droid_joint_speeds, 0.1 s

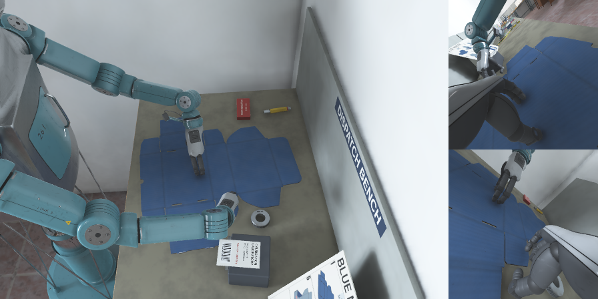R joints 48 14 -21 38 69 -61 -75, 589 -186 8, 7 13 -99, 49 86 15, 26, tips 16 18 106, 16 75 107, 6 43 74. L joints 47 6 -40 54 62 -69 -64, 512 30 17, 1 0 -100, -9 100 0, 66, tips 16 -5 124, 21 -87 125, 4 -86 125. Torso joints 410. Base. Camera 514 -794 1046, 8 64 -76, 99 -16 -3

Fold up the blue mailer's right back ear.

[0.04, -0.08, 0.01, -0.18, 0.01, 0.08, -0.11, 0.73, 0.000, 0.000, 0.000, 0.000, 0.000, 0.000, 0.000, 0.000, 0.000, 0.00, 0.00, 0.00, -0.01, 0.00, 0.00, 0.00, 0.34, 0.000, 0.000, 0.000, 0.000, 0.000, 0.000, 0.000, 0.000, 0.000, 0.000, 0.000, 0.000, 0.00]
